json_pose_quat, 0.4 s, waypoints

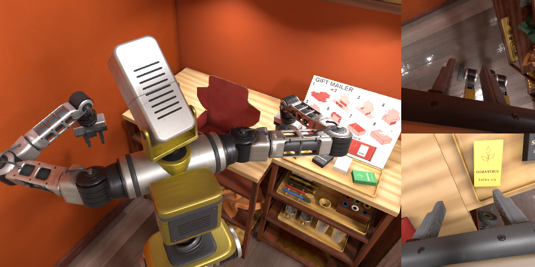R 253 -569 104, 7 -17 -98, -90 -44 1, 76. L 390 215 234, 14 0 -99, 0 -100 0, 40. Base. Camera -540 129 1036, 69 -25 -67, -36 -93 -2
{"right": {"position": [0.253, -0.569, 0.104], "rotation": [0.054, 0.846, -0.525, 0.073], "gripper": 0.076}, "left": {"position": [0.390, 0.215, 0.234], "rotation": [0.000, -0.997, 0.001, -0.072], "gripper": 0.040}, "base": [0.000, 0.000, 0.000]}

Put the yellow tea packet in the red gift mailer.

{"right": {"position": [0.229, -0.632, 0.082], "rotation": [0.062, 0.789, -0.605, 0.083]}}
